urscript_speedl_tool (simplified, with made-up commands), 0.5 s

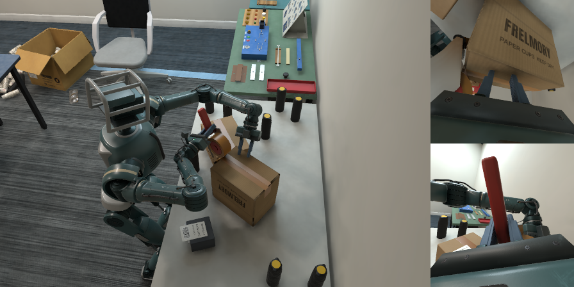R -61 1135 1156, 62 -20 76, 60 -50 -62, 23. L 87 1245 1082, -24 75 -62, 92 -4 -40, 35. Base. Camera 1496, -3 73 68, 100 4 0

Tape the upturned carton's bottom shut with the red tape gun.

right: speedl(in_tool([0.008, -0.034, -0.007, 0.06, 0.01, -0.18]), a=5)
right: rq_move(254)
left: speedl(in_tool([0.000, 0.000, 0.000, 0.00, 0.00, 0.00]), a=5)
left: rq_move(172)
set_base([0.000, 0.000, 0.000])
